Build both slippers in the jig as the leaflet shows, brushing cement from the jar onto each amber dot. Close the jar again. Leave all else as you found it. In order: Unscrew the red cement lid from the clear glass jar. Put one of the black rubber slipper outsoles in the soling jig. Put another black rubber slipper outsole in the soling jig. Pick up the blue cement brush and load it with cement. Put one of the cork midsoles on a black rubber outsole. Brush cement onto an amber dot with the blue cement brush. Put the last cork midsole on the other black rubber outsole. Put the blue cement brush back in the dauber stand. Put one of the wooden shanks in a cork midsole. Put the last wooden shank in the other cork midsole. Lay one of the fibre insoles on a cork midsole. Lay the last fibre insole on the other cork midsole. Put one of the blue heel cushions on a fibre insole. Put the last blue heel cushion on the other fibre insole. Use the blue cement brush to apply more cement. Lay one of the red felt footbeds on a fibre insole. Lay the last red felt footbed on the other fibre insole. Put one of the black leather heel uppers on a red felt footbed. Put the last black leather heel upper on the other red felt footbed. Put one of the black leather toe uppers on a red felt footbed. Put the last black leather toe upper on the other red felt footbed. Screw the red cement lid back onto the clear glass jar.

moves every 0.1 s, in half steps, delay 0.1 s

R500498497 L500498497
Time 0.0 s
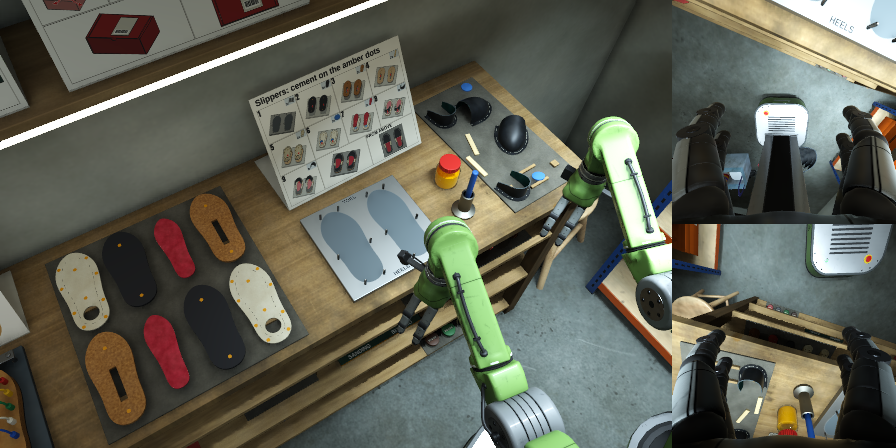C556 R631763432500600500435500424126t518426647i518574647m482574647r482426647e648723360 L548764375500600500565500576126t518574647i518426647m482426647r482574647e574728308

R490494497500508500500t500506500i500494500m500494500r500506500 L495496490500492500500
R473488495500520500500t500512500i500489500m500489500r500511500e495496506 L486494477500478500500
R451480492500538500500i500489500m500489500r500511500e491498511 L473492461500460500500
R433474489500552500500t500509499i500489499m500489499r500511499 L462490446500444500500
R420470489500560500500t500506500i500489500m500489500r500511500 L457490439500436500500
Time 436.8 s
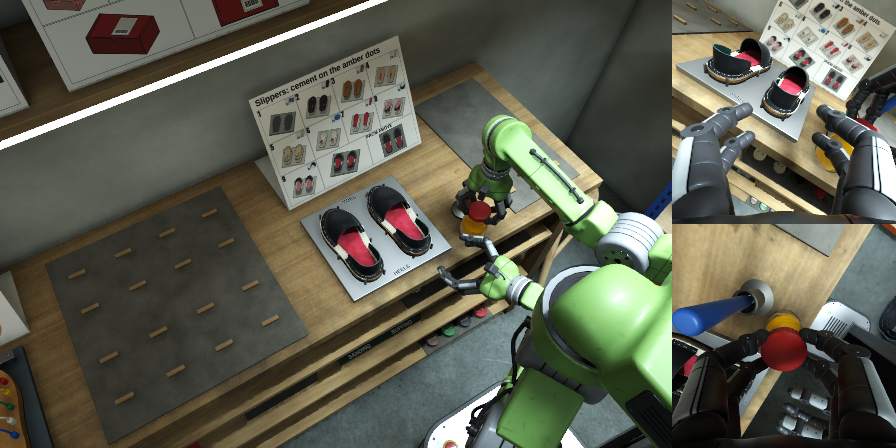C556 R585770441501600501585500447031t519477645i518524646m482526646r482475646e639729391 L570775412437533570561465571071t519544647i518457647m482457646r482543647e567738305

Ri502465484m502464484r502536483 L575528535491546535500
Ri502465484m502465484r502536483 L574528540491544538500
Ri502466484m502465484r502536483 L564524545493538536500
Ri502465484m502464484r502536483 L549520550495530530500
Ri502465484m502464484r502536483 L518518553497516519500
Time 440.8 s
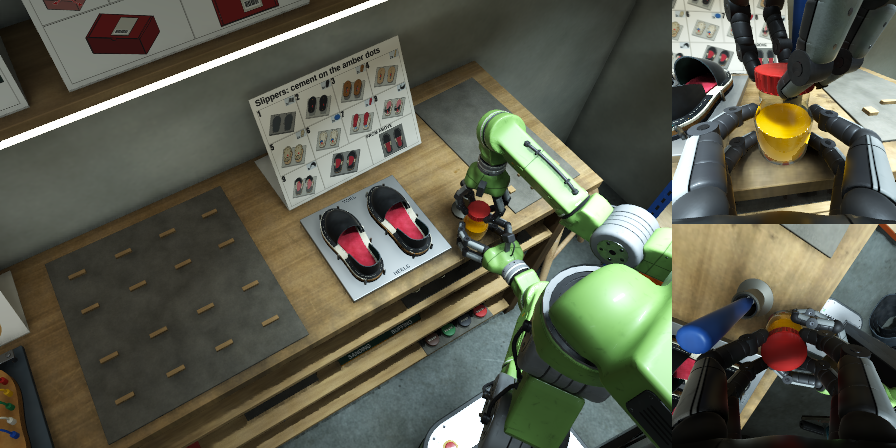C556 R584772442504600491586492450031t519477645i518524646m482526646r482475646e636725395 L585787440462521590592500539053t519534646i518465646m482464646r482534646e577746319

R500502500494500498500i502466484m502464484r502537482e495484509
R503504497i502466484m502464484r502536482
R503504497i502465485m502464484r502536483
R504504495i502465484m502464484r502536483
R502500494i502465484m502464484r502536483
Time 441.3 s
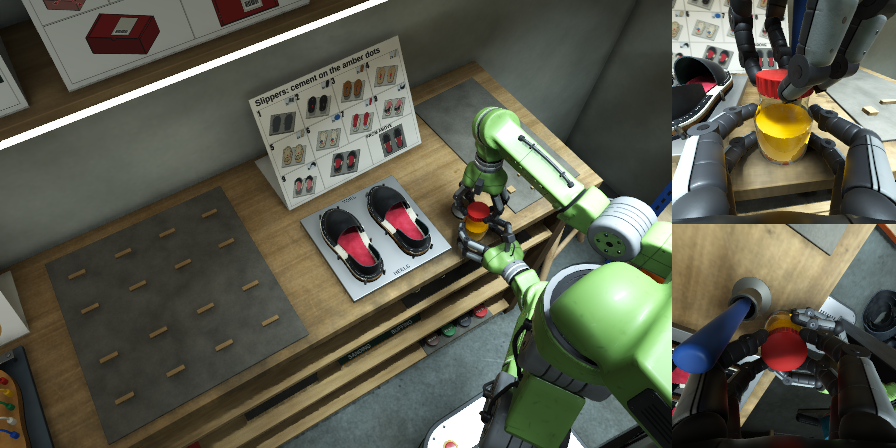C556 R584773442505599489586490451031t519477645i518524646m482526646r482475646e636724396 L585787440462521590592500539053t519534646i518465646m482464646r482534646e577745320

R504498493i502465484m502464484r502536483
R505498491i502465484m502464484r502536483
R504500493504500501500i502465484m502464484r502536483
R502500494510500503500i502465484m503464484r502536483
R502502494513500506500i503465484m503464484r502536483
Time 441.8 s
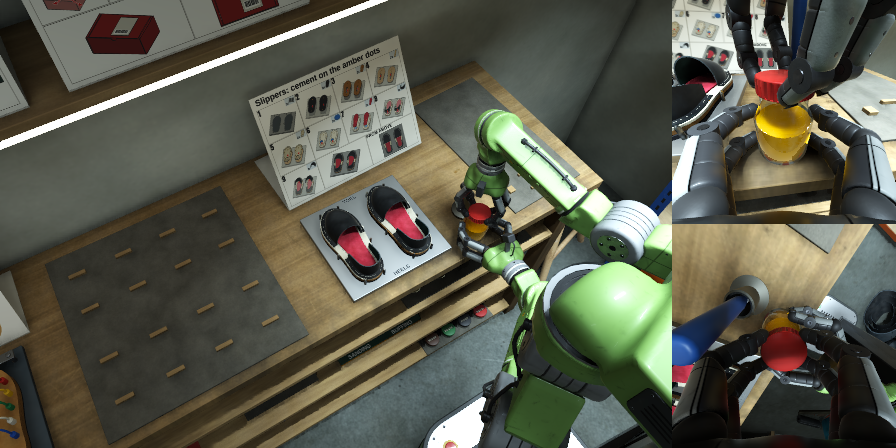C556 R585773441504600492586493450031t519477645i518524646m482526646r482475646e637725394 L585787440462521590592500539053t519534646i518465646m482464646r482534646e577745320

R502504494515500507500i503465484m503464484r502536483
R503506497512500505500i503465484m503464484r502536483
R500506500i503465484m503464484r503536483
R499506502i503465484m503464484r503536483
R500506503i503465484m503464484r503536483
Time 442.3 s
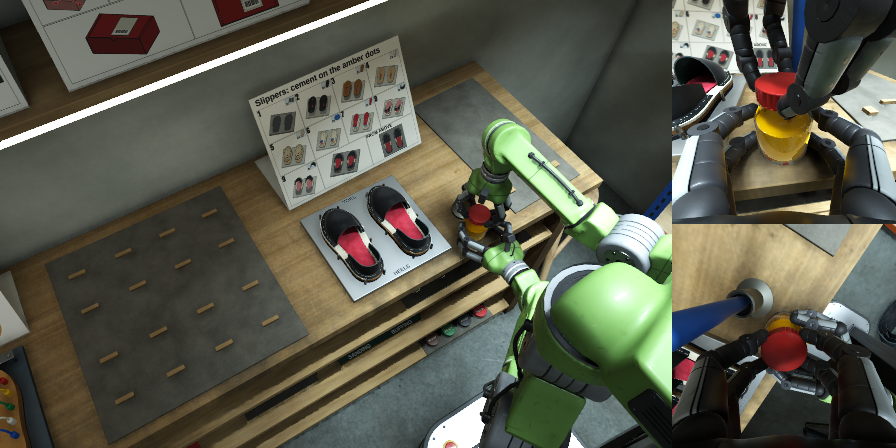C556 R585774441500600500586500450031t519477645i518524646m482526646r482475646e640729390 L585787440462521590592500539053t519534646i518465646m482464646r482534646e577745320

R502506501i503465484m503464484r503536483
R502502501502500501500i503466484m503464484r503536483
Ri503465484m503464484r503536483
Ri503465485m503464485r503536483
Ri503465485m503464485r503536483
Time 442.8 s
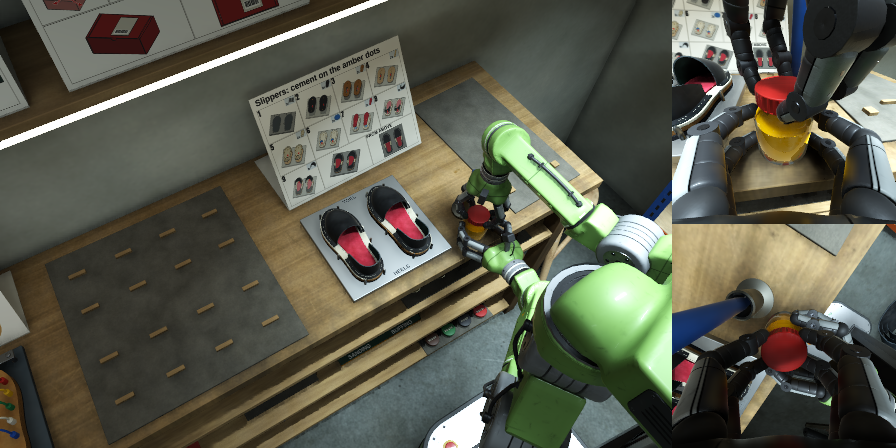C556 R585775441500600500587500450031t519477645i518524646m482526646r482475646e640730390 L585787440462521590592500539053t519534646i518465646m482464646r482534646e577745320

R500500500500512500500i503465485m503464485r503536483
R500500500500534500500i503465485m503464485r503536483
R503500500500560500500i503465484m503464484r503536483
R503500500500586500500i503465484m503464484r503536483
R503502500503602500500i503465484m503463484r503536483
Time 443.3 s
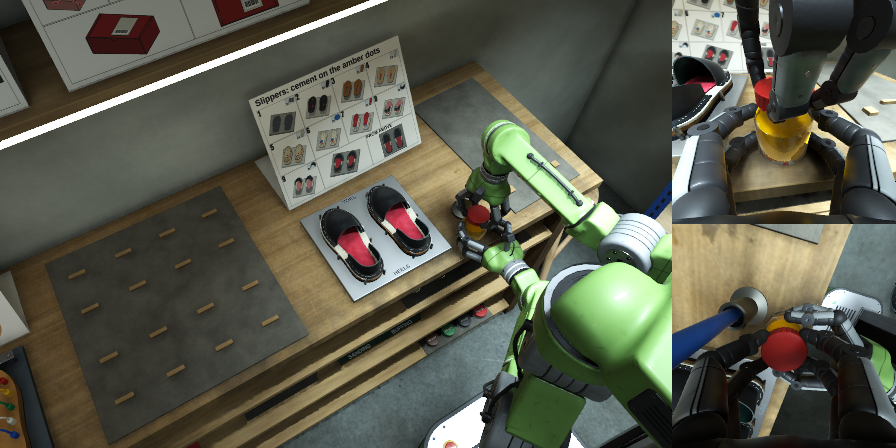C556 R585775441500600500567500426031t519477645i518524646m482526646r482475646e640729390 L585787440462521590592500539053t519534646i518465646m482464646r482534646e577745320

R501502498503608500500i503465484m503464484r503536483
R501500498500608500500i503465484m503464484r503536483
R503502500500610500500i503465484m503464484r503536483
R500502500500610500500i503465484m503464484r503536483
R501502498500608500500i503465484m503464484r503536483
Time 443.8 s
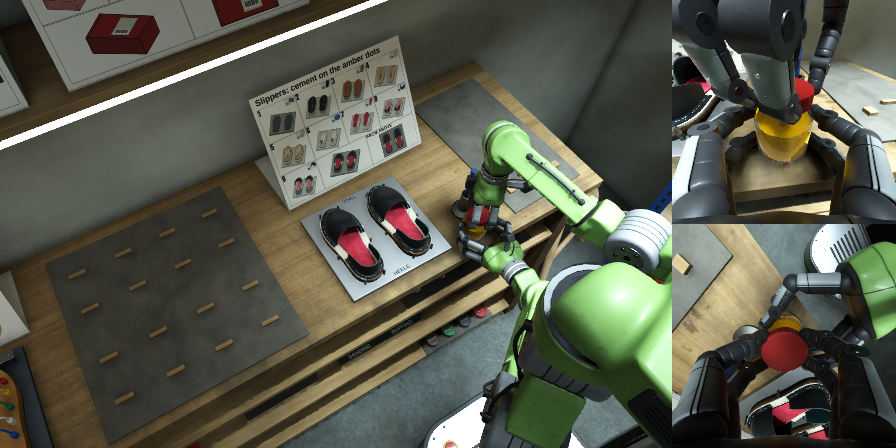C556 R585775441500600500468500405031t519477645i518524646m482526646r482475645e641723389 L585787440462521590592500539053t519534646i518465647m482464646r482534646e577745320

R501500498500608500500i503465484m503464484r503536483e501492498
R500502500500608500500i503465484m503464484r503536483
R500502500500608500500i503465484m503463484r503536483e500500500
R501500498500608500500i503465484m503464484r503536483e500502500
R500500500500610500500i503465484m503464484r503536483e500502500
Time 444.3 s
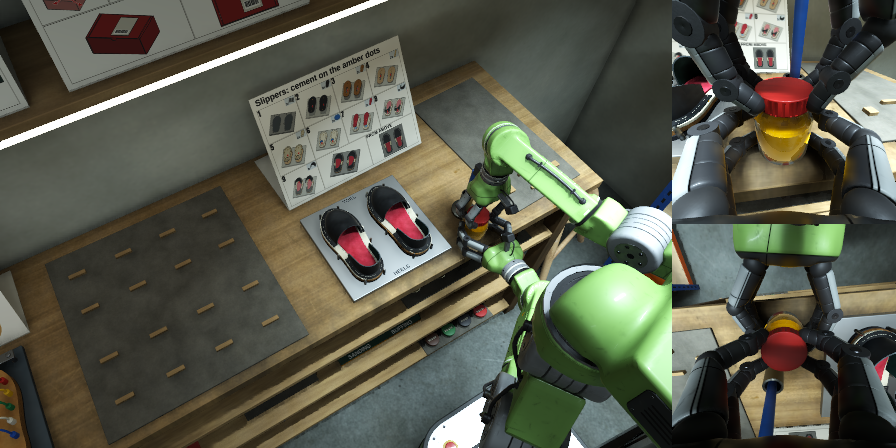C556 R585775440500600500407500464031t519477645i518524646m482526646r482475645e642721389 L585787440462521590592500539053t519534646i518465646m482464646r482534646e577745320

R500502500500610500500i503465484m503464484r503536483e499500502
R500502500500608500500i503465484m503464484r503536483e499500502
R500502500500608500500i503465484m503464484r503536483e499500502
R500500500500608500500i503466484m503464484r503536483e499500502
R500502500500608500500i503466484m503464484r503536483e499500502
